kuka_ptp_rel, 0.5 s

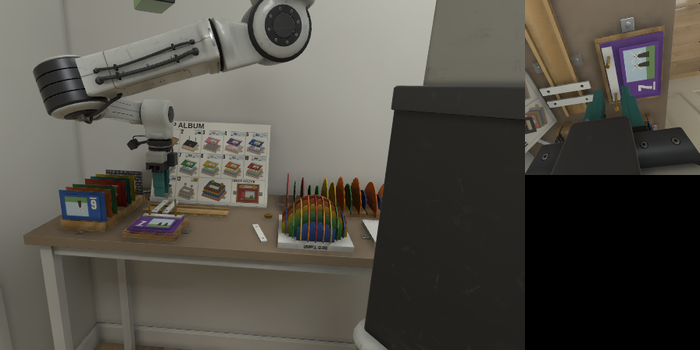R joints -75 73 104 104 -70 -81 90, 712 132 78, 0 0 -100, -84 55 0, 26. Torso joints 489. Base. Camera -217 330 372, 84 -49 -25, -49 -87 4

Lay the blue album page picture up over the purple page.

PTP_REL {A1 -0.89, A2 1.68, A3 -1.68, A4 0.24, A5 -2.07, A6 -1.12, A7 1.42}
GRIP(16.1)
